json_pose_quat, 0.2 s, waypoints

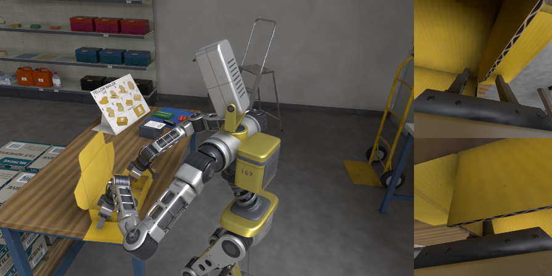R 508 143 833, 50 26 -82, -47 88 0, 2. L 408 374 832, 37 20 -91, -47 88 1, 59. Base. Camera -433 944 1723, 47 -74 -48, -84 -54 3
{"right": {"position": [0.508, 0.143, 0.833], "rotation": [0.288, -0.231, 0.927, 0.071], "gripper": 0.002}, "left": {"position": [0.408, 0.374, 0.832], "rotation": [0.211, -0.234, 0.948, 0.055], "gripper": 0.059}, "base": [0.000, 0.000, 0.000]}

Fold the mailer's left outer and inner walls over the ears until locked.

{"right": {"position": [0.510, 0.139, 0.823], "rotation": [0.290, -0.234, 0.925, 0.073], "gripper": 0.000}, "left": {"position": [0.405, 0.382, 0.830], "rotation": [0.207, -0.232, 0.948, 0.064], "gripper": 0.036}}
